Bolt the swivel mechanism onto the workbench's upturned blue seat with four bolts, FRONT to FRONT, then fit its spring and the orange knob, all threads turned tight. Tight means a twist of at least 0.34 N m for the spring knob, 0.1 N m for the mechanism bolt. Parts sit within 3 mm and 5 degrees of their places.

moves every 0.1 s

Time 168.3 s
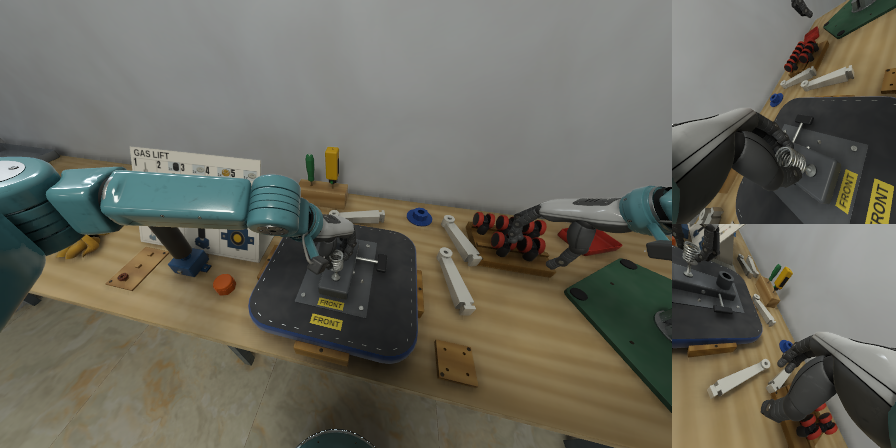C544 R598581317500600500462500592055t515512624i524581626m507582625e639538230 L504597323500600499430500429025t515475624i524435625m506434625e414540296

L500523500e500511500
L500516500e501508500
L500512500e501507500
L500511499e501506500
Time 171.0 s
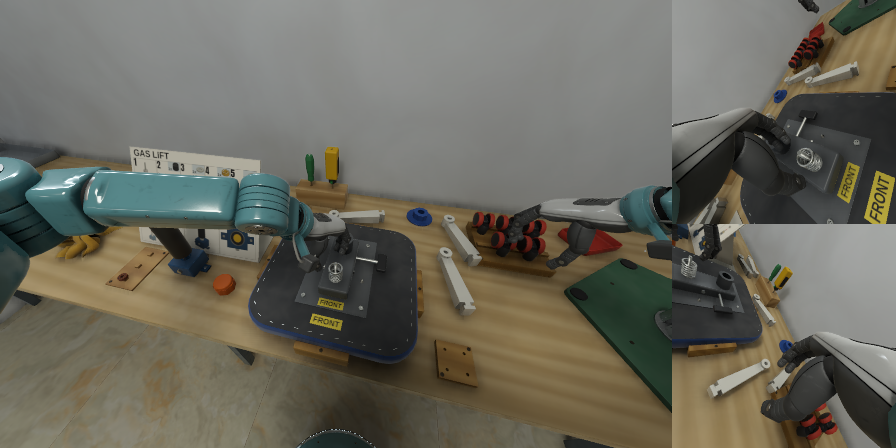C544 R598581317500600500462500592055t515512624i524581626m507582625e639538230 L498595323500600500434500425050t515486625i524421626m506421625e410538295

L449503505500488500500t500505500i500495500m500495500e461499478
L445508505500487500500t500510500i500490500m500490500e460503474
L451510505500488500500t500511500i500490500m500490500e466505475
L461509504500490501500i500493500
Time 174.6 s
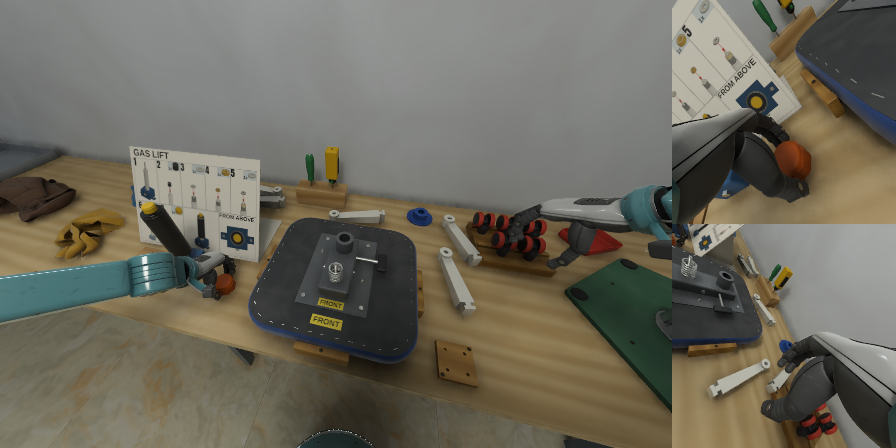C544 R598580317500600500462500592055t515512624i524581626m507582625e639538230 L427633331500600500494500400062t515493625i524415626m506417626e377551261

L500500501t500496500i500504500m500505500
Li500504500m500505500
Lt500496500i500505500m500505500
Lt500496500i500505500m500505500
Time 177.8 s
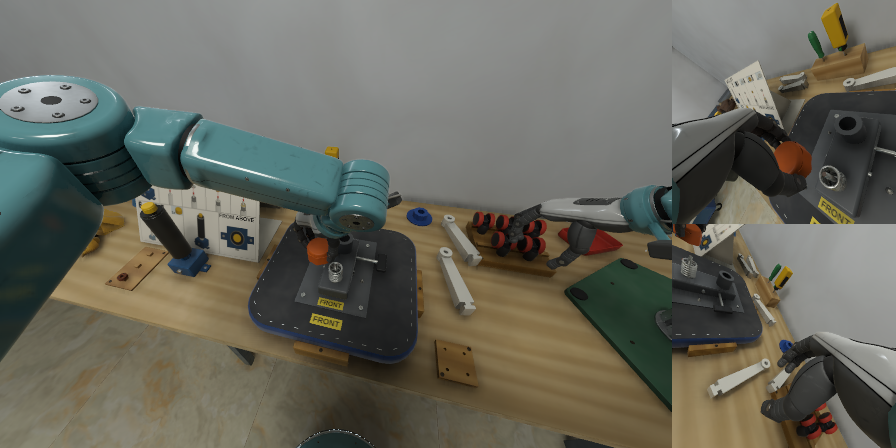C544 R598580317500600500462500592055t515512624i524581626m507582625e639538230 L496589323500600500574500432046t515487624i524425625m506426625e445523300

L524508497500493499500
L511504499t501472494m500515496
L503501500
L500500500500500500500
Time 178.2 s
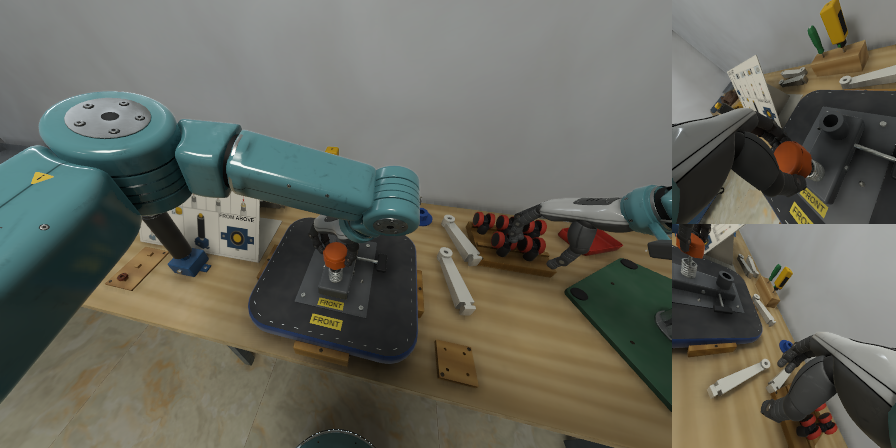C544 R598580317500600500462500592055t515512624i524581626m507582625e639538230 L503591322500600500578500437046t515487624i524425625m506426625e453525300

L500500500
hold
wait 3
L500501501
hold
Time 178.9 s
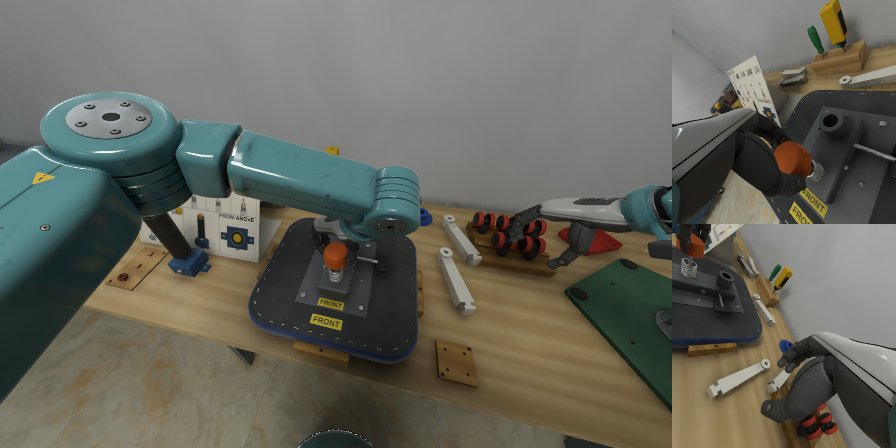C544 R598580317500600500462500592055t515512624i524581626m507582625e639538230 L503591322500600500578500437046t515487624i524425625m506426626e453526300

L500503501
L500505501
L500506500
L500507500e500508501
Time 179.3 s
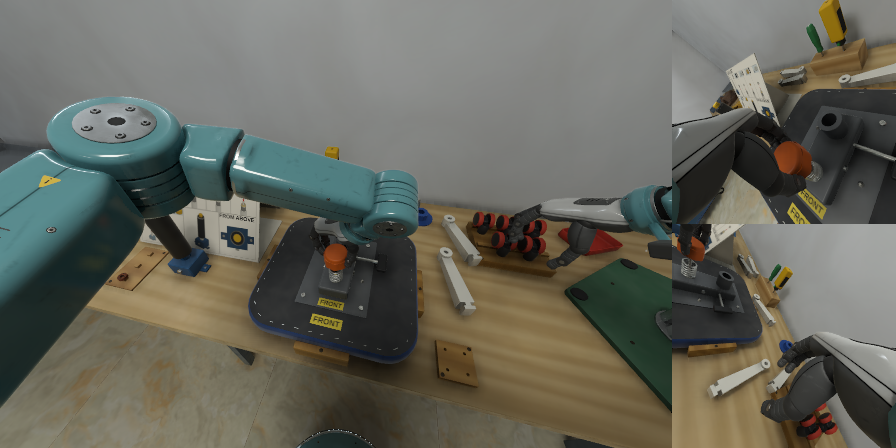C544 R598580317500600500462500592055t515512624i524581626m507582625e639538230 L503593323500600500578500437046t515487624i524425625m506426626e453527300

L500507500500504501500e499507501
L499506500500508501500e496503501
L500505500500509500500e494501501
L500505501500509499500
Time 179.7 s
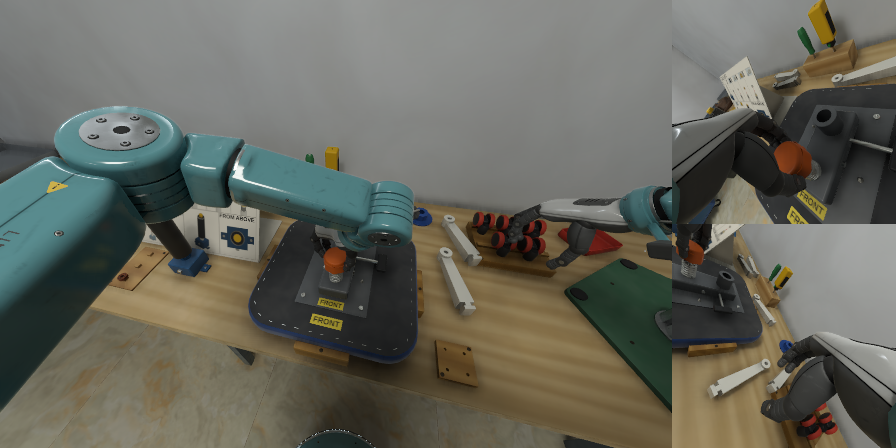C544 R598580317500600500462500592055t515512624i524581626m507582625e639538230 L503595323499600500572500431046t515487624i524425625m506426626e452529301

L500505500500510500500
L500505500500510500500
L500504500500509500500
L500504500500508500500
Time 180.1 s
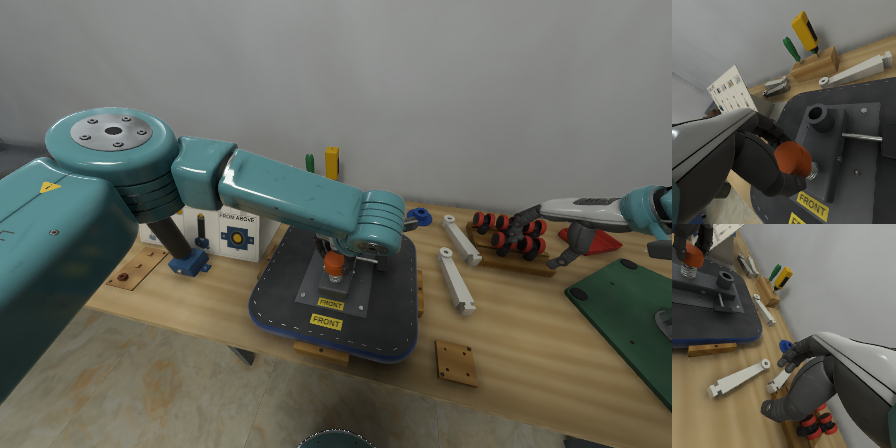C544 R598580317500600500462500592055t515512624i524581626m507582625e639538230 L503597323500600500563500422046t515487624i524425625m506426626e449529301

L500502500500506500500
hold
hold
L500502500500521500500t501474495i498513497m500514496
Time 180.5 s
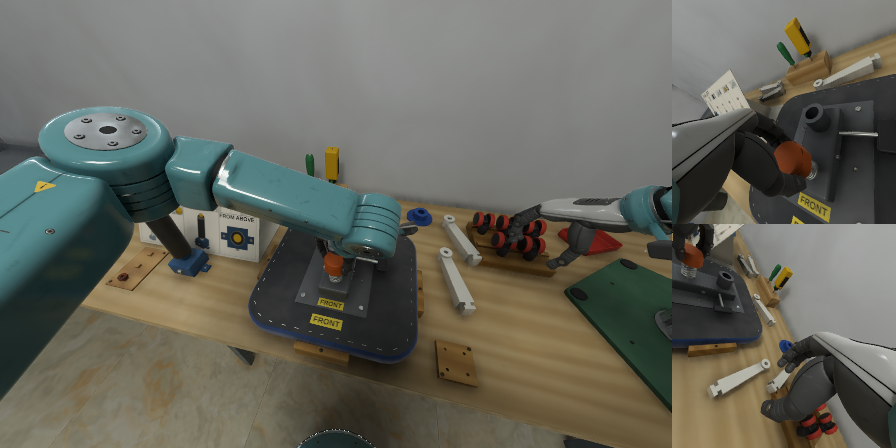C544 R598580317500600500462500592055t515512624i524581626m507582625e639538230 L503598323500600500558500418046t515487624i524425625m506426626e448529301

L500502501500542500500t501478497i498511498m501512497e467490499
L500502500499552500500t501481497i499510498m501511497
L500502500499553500500t501483498i499509499m500510498e455491494
L500502499500554500500t500484498i499508499m500509498
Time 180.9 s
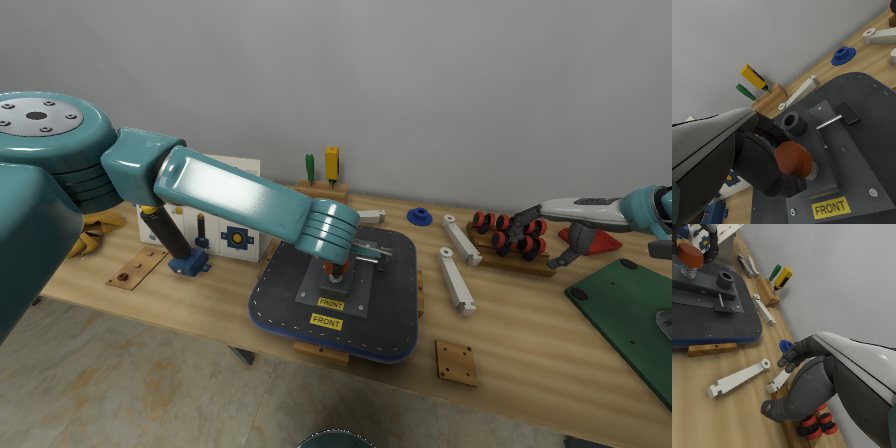C544 R598580317500600500462500592055t515512624i524581626m507582625e639538230 L503598323500600500495500400047t515488624i524426625m507426625e433525300

L500502499500554500500t500485498i499507499m500508498
L500502499499553500500e466496490
L499502498499551500500t500486499m500508498e478485490
L499502498499543500500t500487499
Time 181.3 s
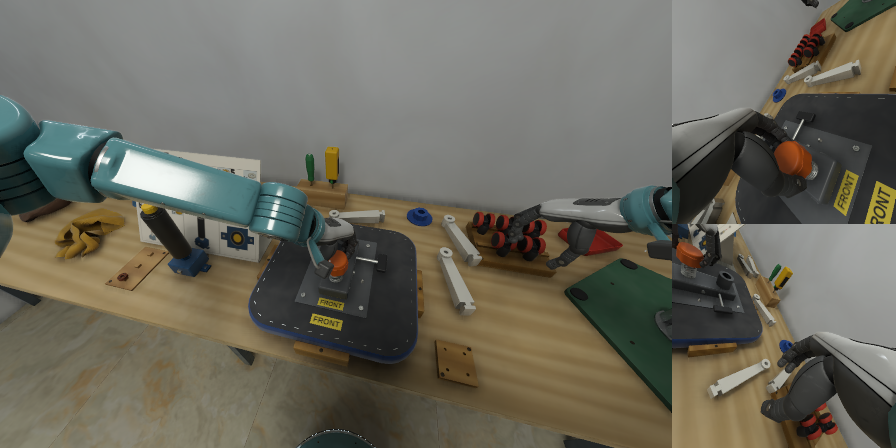C544 R598580317500600500462500592055t515512624i524581626m507582625e639538230 L504598323499600500434500425047t515487624i524425626m507425626e419522296

L499502499499535500500
L499502500500530500500e497504500
L499502500500530500500e490529503
L499502500499533500500e489550505
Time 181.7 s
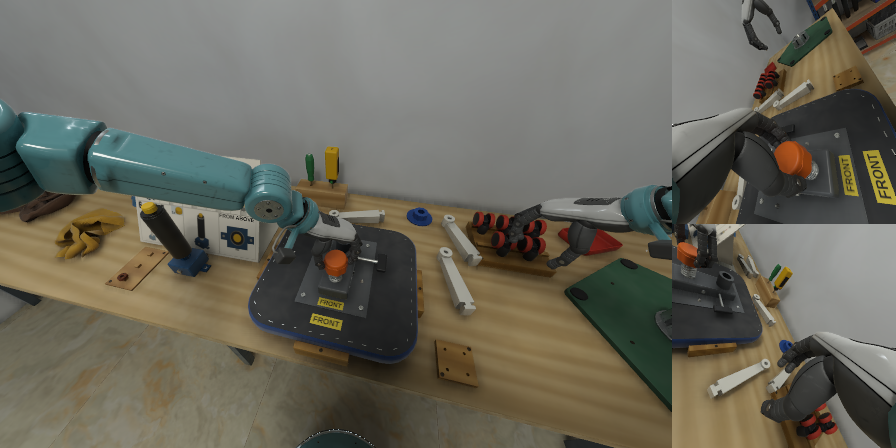C544 R598580317500600500462500592055t515512624i524581626m507582625e639538230 L504598323499600501404500471047t515487624i524425625m507425626e417524296

L499502500499536500500e496555505
L498502500499540500500
L498502500499547500500
L498502500499552500500
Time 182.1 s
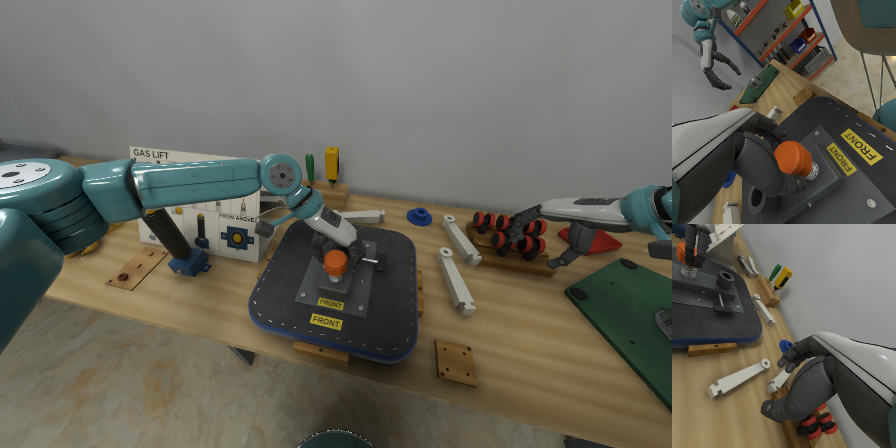C544 R598580317500600500462500592055t515512624i524581626m507582625e639538230 L504598322500600500404500529047t515487625i524425626m507425626e420542298

L498502500500553500500
L498502500500553501500e553504509
L498502501500554501500
L499502501500554501500
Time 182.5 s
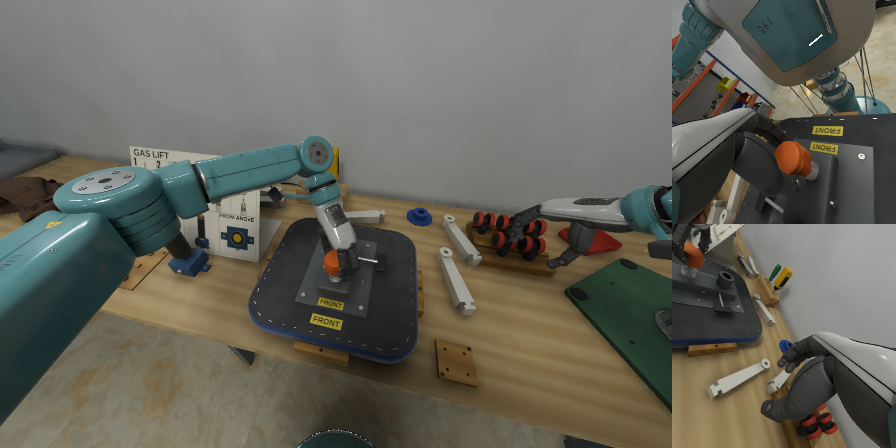C544 R598580317500600500462500592055t515512624i524581626m507582625e639538230 L504598322500600500451500587047t515487625i524425626m507425626e440545302

L499502501500553501500e558495497
L499502501500543501500
L499501501500524501500
hold
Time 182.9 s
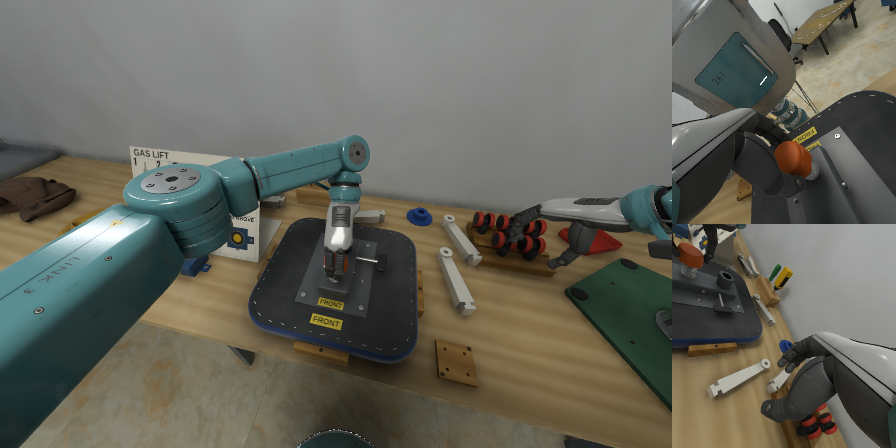C544 R598580317500600500462500592055t515512624i524581626m507582625e639538230 L503598322500600500507500600047t515487625i524425626m507425626e458543301

hold
Lt501488499i499507499
Lt501490499i499506499m500507498
L500502501500497500500t500496500i500502500m500503500
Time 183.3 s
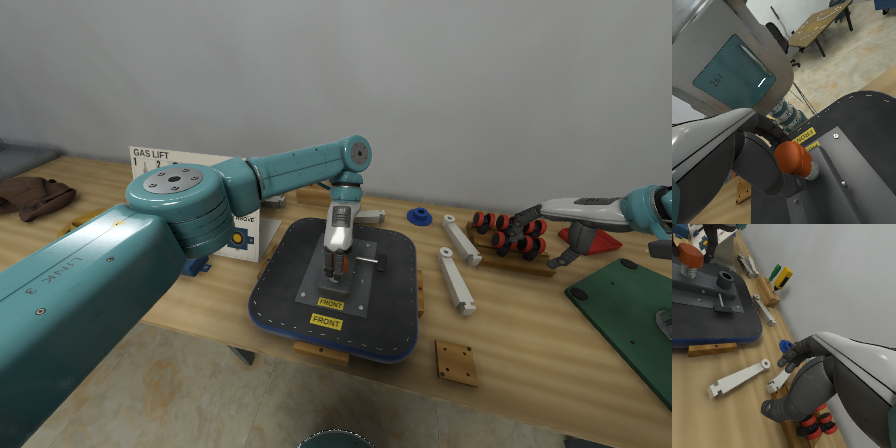C544 R598580317500600500462500592055t515512624i524581626m507582625e639538230 L503598322500600500508500600048t515487624i524424626m507425626e458543301

L500502501500492500500t500501500i500499500m500499500
L500502501500475500500t500501500i500499500m500499500
L500502501501457500500t500502500i500498500m500498500e455503504
L500500501500446500500t500502500i500498500m500498500
